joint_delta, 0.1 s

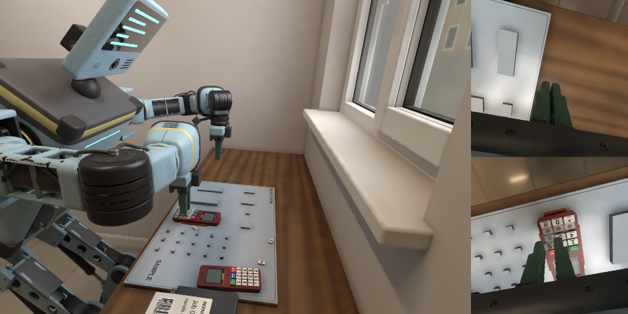R joints 128 19 -92 113 -87 88 -85, 417 -25 56, 0 0 -100, 2 100 0, 14. L joints 123 57 -76 117 95 -102 59, 463 271 114, 0 0 -100, 2 100 0, 3. Torso joints 281. Base. Camera 613 -682 460, -8 94 -34, 99 10 4

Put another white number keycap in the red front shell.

R489496489499484495497495 L500500500500500500500504 B500500500
